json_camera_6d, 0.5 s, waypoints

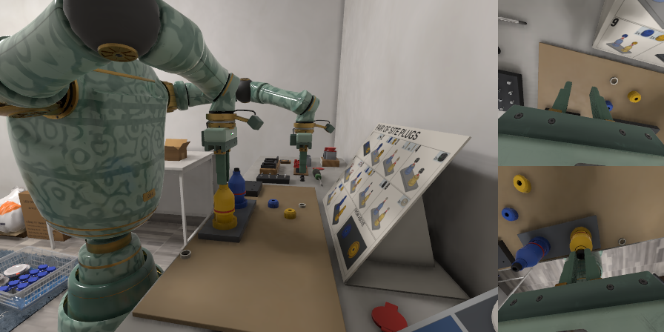R -62 29 590, 1 98 22, -19 22 -96, 15. L 182 6 837, 1 98 22, -19 22 -96, 35. Camera 303, -1 -98 -22
{"right": {"position": [-0.062, 0.029, 0.590], "rotation": [0.983, 0.036, -0.182, -0.186, 0.217, -0.958], "gripper": 0.015}, "left": {"position": [0.182, 0.006, 0.837], "rotation": [0.983, 0.034, -0.183, -0.186, 0.217, -0.958], "gripper": 0.035}}

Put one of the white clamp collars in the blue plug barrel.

{"right": {"position": [-0.063, 0.021, 0.587], "rotation": [0.982, 0.032, -0.184, -0.186, 0.222, -0.957], "gripper": 0.025}, "left": {"position": [0.181, 0.012, 0.831], "rotation": [0.983, 0.034, -0.181, -0.184, 0.217, -0.959], "gripper": 0.035}}
